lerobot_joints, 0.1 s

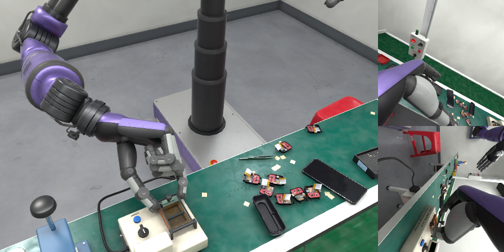R joints -1 46 8 103 91 -54 -116, 744 -560 76, 81 0 -59, 0 100 0, 27, tips 27 44 218, 26 119 219, 12 76 117, -17 71 104, -37 71 94. L joints 48 36 -42 140 33 -93 124, 661 93 367, 29 -77 -56, -83 -49 25, 168, tips 26 18 216, 37 -182 218, 7 -183 219, -22 -184 213, -49 -181 180. Torso joints 473. Camera 1243 -757 767, -67 35 -66, 47 89 0
{"right_j1.pos": -1.1, "right_j2.pos": 46.1, "right_j3.pos": 7.8, "right_j4.pos": 103.2, "right_j5.pos": 90.5, "right_j6.pos": -53.8, "right_j7.pos": -116.3, "right_grip.pos": 16, "right_thumb_x.pos": 26.8, "right_thumb_y.pos": 43.8, "right_thumb_z.pos": 217.5, "right_index_x.pos": 26.5, "right_index_y.pos": 119.3, "right_index_z.pos": 219.4, "right_middle_x.pos": 11.6, "right_middle_y.pos": 75.7, "right_middle_z.pos": 116.5, "right_ring_x.pos": -16.8, "right_ring_y.pos": 70.9, "right_ring_z.pos": 104.1, "right_little_x.pos": -37.0, "right_little_y.pos": 71.0, "right_little_z.pos": 94.2, "left_j1.pos": 48.0, "left_j2.pos": 36.0, "left_j3.pos": -41.5, "left_j4.pos": 140.0, "left_j5.pos": 33.0, "left_j6.pos": -92.6, "left_j7.pos": 124.0, "left_grip.pos": 100, "left_thumb_x.pos": 26.3, "left_thumb_y.pos": 18.5, "left_thumb_z.pos": 216.2, "left_index_x.pos": 36.9, "left_index_y.pos": -182.3, "left_index_z.pos": 218.3, "left_middle_x.pos": 7.0, "left_middle_y.pos": -182.9, "left_middle_z.pos": 219.3, "left_ring_x.pos": -21.9, "left_ring_y.pos": -184.0, "left_ring_z.pos": 212.7, "left_little_x.pos": -49.1, "left_little_y.pos": -180.7, "left_little_z.pos": 180.0, "t1.pos": 472.5}

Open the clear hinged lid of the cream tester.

{"right_j1.pos": -0.3, "right_j2.pos": 47.0, "right_j3.pos": 7.9, "right_j4.pos": 104.0, "right_j5.pos": 90.4, "right_j6.pos": -54.3, "right_j7.pos": -114.4, "right_grip.pos": 7, "right_thumb_x.pos": 27.6, "right_thumb_y.pos": 56.5, "right_thumb_z.pos": 214.9, "right_index_x.pos": 27.7, "right_index_y.pos": 107.4, "right_index_z.pos": 217.1, "right_middle_x.pos": 11.6, "right_middle_y.pos": 76.7, "right_middle_z.pos": 111.5, "right_ring_x.pos": -17.8, "right_ring_y.pos": 71.9, "right_ring_z.pos": 99.1, "right_little_x.pos": -37.0, "right_little_y.pos": 72.0, "right_little_z.pos": 90.2, "left_j1.pos": 48.0, "left_j2.pos": 36.0, "left_j3.pos": -41.5, "left_j4.pos": 140.0, "left_j5.pos": 33.0, "left_j6.pos": -92.6, "left_j7.pos": 124.0, "left_grip.pos": 100, "left_thumb_x.pos": 26.2, "left_thumb_y.pos": 18.5, "left_thumb_z.pos": 216.2, "left_index_x.pos": 36.9, "left_index_y.pos": -182.3, "left_index_z.pos": 218.3, "left_middle_x.pos": 7.0, "left_middle_y.pos": -182.9, "left_middle_z.pos": 219.3, "left_ring_x.pos": -21.9, "left_ring_y.pos": -184.0, "left_ring_z.pos": 212.7, "left_little_x.pos": -49.1, "left_little_y.pos": -180.7, "left_little_z.pos": 180.0, "t1.pos": 472.6}
